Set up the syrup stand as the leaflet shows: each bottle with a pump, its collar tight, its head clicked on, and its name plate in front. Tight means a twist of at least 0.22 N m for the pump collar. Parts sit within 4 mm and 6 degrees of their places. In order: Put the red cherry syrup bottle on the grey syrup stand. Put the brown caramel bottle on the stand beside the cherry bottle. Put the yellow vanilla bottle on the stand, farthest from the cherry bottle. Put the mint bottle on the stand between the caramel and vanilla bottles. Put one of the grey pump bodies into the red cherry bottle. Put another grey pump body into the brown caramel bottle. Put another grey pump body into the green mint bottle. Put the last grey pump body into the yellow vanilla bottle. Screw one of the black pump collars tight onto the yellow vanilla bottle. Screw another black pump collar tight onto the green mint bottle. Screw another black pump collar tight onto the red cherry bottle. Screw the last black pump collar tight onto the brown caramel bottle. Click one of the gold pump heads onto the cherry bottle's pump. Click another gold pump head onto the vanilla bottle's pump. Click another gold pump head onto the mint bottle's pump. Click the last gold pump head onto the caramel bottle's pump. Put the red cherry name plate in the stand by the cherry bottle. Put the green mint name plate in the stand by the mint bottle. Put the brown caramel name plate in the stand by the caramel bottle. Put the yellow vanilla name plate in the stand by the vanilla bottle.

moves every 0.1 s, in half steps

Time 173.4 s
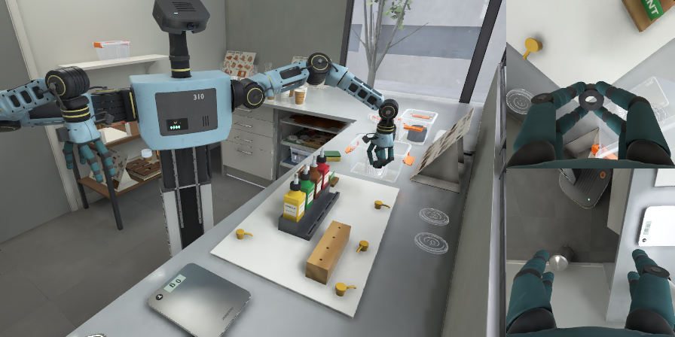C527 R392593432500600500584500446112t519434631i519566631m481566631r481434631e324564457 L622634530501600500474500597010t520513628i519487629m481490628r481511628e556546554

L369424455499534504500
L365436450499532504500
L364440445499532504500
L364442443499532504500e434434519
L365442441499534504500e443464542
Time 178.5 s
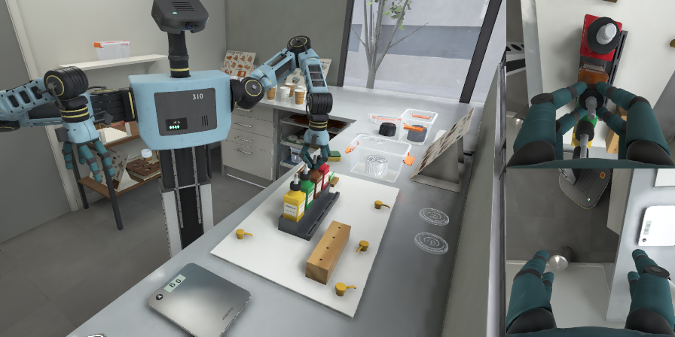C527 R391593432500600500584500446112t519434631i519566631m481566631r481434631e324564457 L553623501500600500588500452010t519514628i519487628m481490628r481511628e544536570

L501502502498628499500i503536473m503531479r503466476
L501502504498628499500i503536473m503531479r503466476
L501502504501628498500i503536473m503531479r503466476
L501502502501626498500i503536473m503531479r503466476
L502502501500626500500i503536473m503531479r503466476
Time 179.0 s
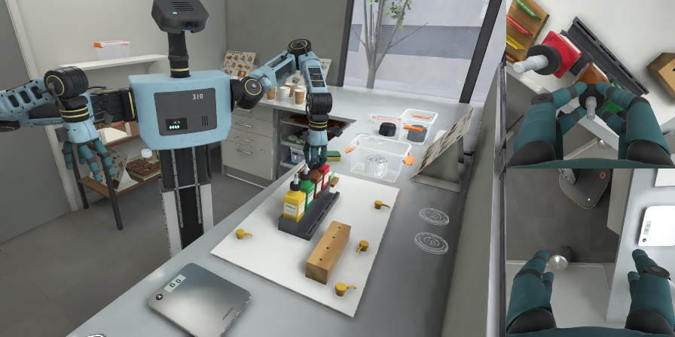C527 R392593432500600500584500446112t519434631i519566631m481566631r481434631e324564457 L553623501500600500517500402010t519514628i519487628m481490628r481512628e544539571

L502502501498628499500i503536473m503531479r503466476
L501502502498628499500i503536473m503531479r503466476
L501502502498628499500i503536473m503530479r503466476
L501500502500628500500i503536473m503530479r503466476
L502500501500628500500i503536473m503530479r503466476
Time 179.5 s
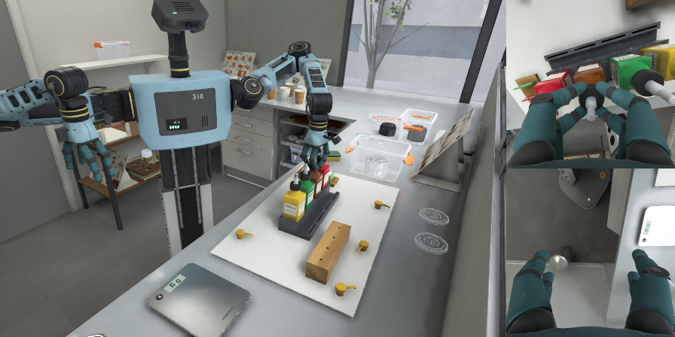C527 R392593432500600500584500446112t519434631i519566631m481566631r481434631e324564457 L553623501500600499427500431010t519514628i519487628m481490628r481512628e544541572

L502502501500626500500i503536473m504530479r503466476
L502502501500626500500i503536473m504530479r503466476
L499500502500628500500i503536473m504530479r503466476
L499500502500628500500i503536473m504530479r503466476
L499502502500628500500t497480490i503536473m504530479r504466476
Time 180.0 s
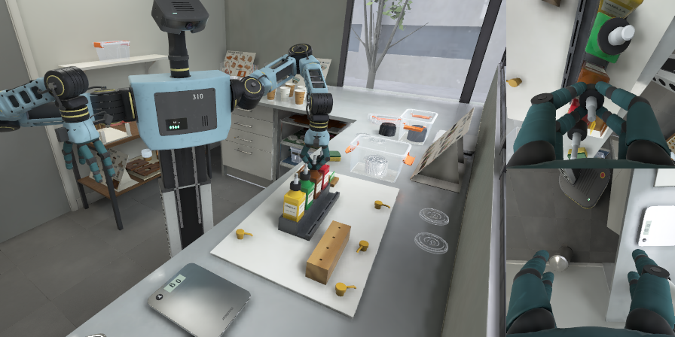C527 R392593432500600500584500446112t519434631i519566631m481566631r481434631e324564457 L553623501500600500403500523010t519514628i519487628m481490628r481512628e545543572

L499502502500628500500i503536473m504530480r504466476
L499502502500628500500i503536473m504530479r504466476
L499500502500602500500t499489496i502521489m502517491r502481490
Lt501500500i500501500m500501500r500501500
L499500502500518500500t500502500i500498500m500498500r500502500
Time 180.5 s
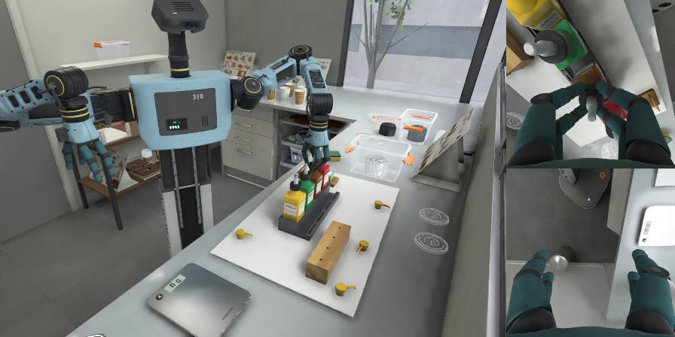C527 R392593432500600500584500446112t519434631i519566631m481566631r481434631e324564457 L553623500500600500458500591011t519515629i519487629m481490628r481512628e545544573

L499502504500498500500t500504500i500496500m500497500r500503500
L499502504500492500500t499510501i500490501m500487501r500511501
L499500504500490500500t499514502i500486502m500483502r500515502
L499500504500468500500i500485502m500481502r500516502
L499496502500426500500t500505501i500492501m500490501r500508501
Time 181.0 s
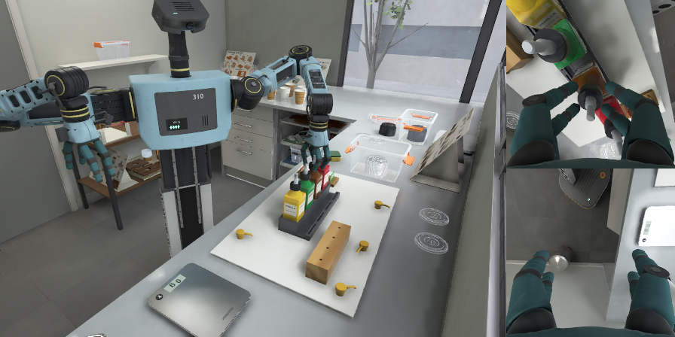C527 R392593432500600500584500446112t519434631i519566631m481566631r481434631e324564457 L553623501500600500457500590035t519527630i519475630m481477630r481524630e545544573

L499494502500390500500i500498501m500497501
L498492501500372500500i500501500
L498494501500368500500
L498496501500368500500
L499498502500368500500
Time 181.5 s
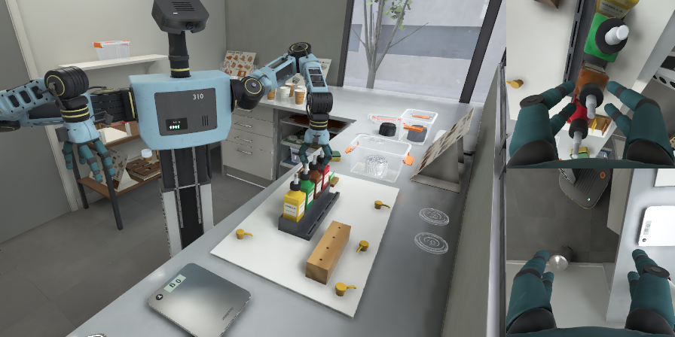C527 R392593432500600500584500446112t519434631i519566631m481566631r481434631e324564457 L553622501500600500401500516042t519529631i519471631m481471631r481529631e545541572

L499498502500368500500
L499500502500368500500
L499500502500368500500
L498500501500366500500
L499498502500366500500
